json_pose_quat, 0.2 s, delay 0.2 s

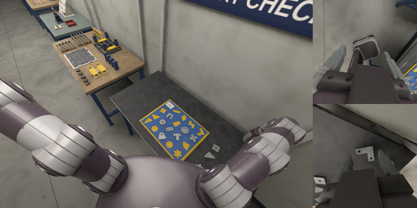R 402 -593 52, 1 0 -100, -15 -99 -1, 68. L 169 459 196, 0 0 -100, 84 -54 0, 94. Base. Camera 15 8 877, 59 8 -80, 13 -99 0
{"right": {"position": [0.402, -0.593, 0.052], "rotation": [0.002, -0.997, 0.073, -0.003], "gripper": 0.068}, "left": {"position": [0.169, 0.459, 0.196], "rotation": [0.002, -0.878, -0.479, 0.000], "gripper": 0.094}, "base": [0.000, 0.000, 0.000]}

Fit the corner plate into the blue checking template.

{"right": {"position": [0.402, -0.594, 0.049], "rotation": [-0.001, -0.997, 0.074, -0.004]}, "left": {"position": [0.168, 0.460, 0.195]}}
